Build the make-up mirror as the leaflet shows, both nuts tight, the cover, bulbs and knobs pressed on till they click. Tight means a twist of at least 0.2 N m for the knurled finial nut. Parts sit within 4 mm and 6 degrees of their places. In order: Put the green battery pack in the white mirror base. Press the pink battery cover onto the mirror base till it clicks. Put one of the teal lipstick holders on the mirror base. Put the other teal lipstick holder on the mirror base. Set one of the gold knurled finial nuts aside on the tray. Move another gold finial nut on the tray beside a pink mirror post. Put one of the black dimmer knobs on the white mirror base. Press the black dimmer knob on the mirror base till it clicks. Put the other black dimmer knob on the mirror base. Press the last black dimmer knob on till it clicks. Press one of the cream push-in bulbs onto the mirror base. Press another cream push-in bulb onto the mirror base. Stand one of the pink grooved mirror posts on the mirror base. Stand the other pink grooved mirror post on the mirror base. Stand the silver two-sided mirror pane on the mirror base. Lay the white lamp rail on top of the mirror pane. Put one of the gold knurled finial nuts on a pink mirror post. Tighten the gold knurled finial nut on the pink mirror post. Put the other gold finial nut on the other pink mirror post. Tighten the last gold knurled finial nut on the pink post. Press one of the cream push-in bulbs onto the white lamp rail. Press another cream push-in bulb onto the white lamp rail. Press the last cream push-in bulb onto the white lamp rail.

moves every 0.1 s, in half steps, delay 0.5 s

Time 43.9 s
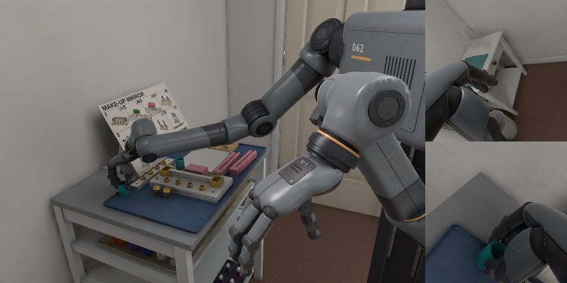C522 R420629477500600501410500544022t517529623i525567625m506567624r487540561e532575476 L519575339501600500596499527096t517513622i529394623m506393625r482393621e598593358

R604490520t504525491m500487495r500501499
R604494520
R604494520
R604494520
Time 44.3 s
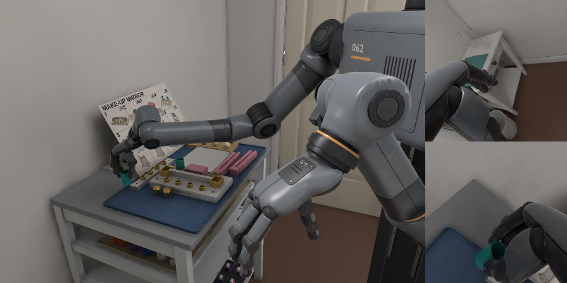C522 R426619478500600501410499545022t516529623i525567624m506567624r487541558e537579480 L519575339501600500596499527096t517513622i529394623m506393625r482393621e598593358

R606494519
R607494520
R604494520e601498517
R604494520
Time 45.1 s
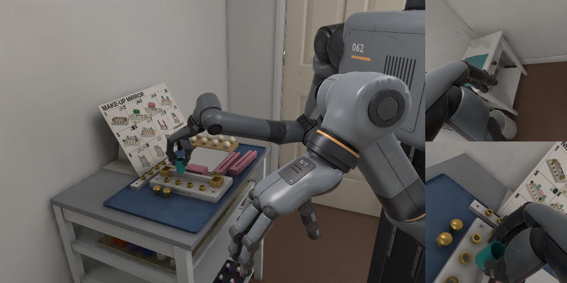C522 R475614487499600500411499545022t517529623i525568625m506567624r486542556e585591491 L519575340501600500596499527096t517513622i529394623m506393625r482393621e598593358

R511530503
R503518501
hold
hold
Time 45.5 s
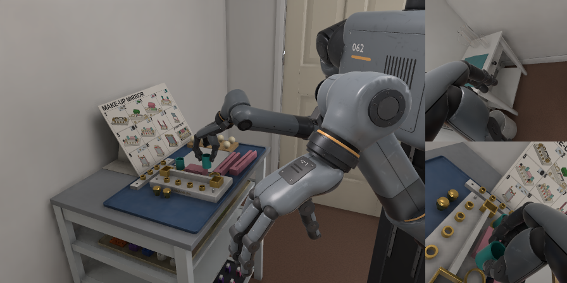C522 R493614491500600500411499545022t517529623i525568625m506567624r486542556e601588491 L519575340501600500596499527096t517513622i529394623m506393625r482393621e598593358

hold
R502504499499500503500
R503510498
R503512498499500503500
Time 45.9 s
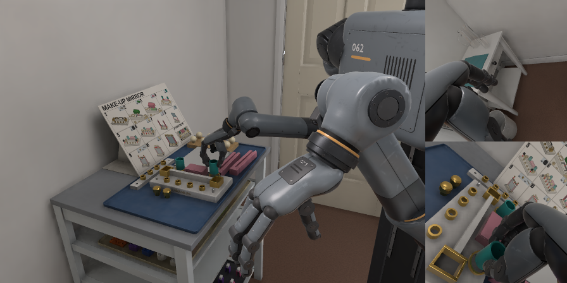C522 R497620491500600500411500545022t517529623i525568625m506567624r486542556e607587490 L519575340501600500596499527096t517513622i529394623m506393625r482393621e598593358

R502510499
R500506500
hold
Rt502526491
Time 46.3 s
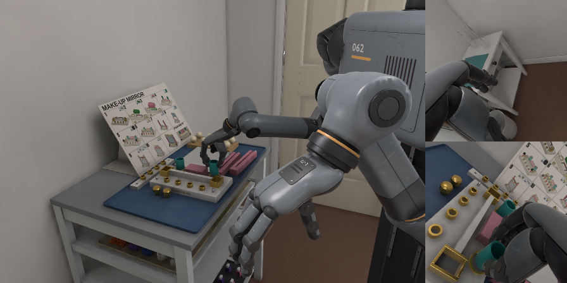C522 R497620491499600500411499545022t517529623i525568625m506567624r486542556e608586490 L519575339501600500596499527096t517513622i529394623m506393625r482393621e598593358

hold
R500500500
R500506500
R500510500
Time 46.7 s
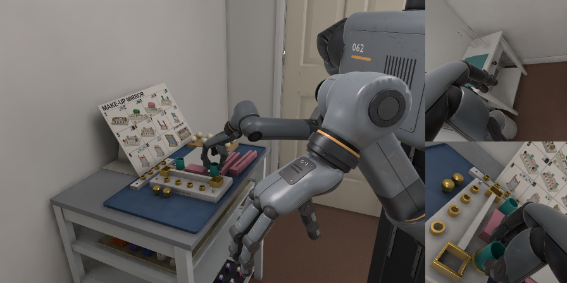C522 R497622491498600500411498545022t517529623i525568625m506567624r486542556e609586489 L519575339501600500596499527096t517513622i529394623m506393625r482393621e598593358

hold
hold
Rt502519494i499490497m500490496
Rt501507498i500496499m500496499
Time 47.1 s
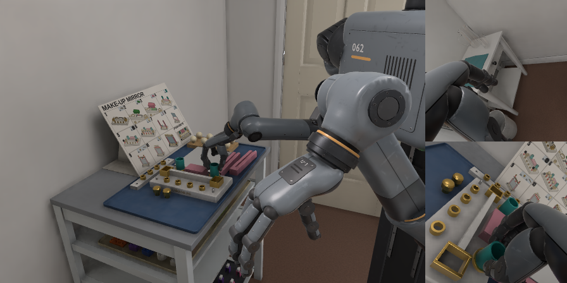C522 R497622491498600500411499545022t516528623i525567624m506567624r486542556e609586489 L519575339501600500596499527096t517513622i529394623m506393625r482393621e598593358

R500500500t500499500i500501500m500501500
Rt500499500i500501500m500501500
Rt500499500i500502500m500502500
R500498500t500498500i500502500m500502500
R500488500t500493500i501506500m500506500r500499502
R497478499500498500500t500493500m500506500r500499505
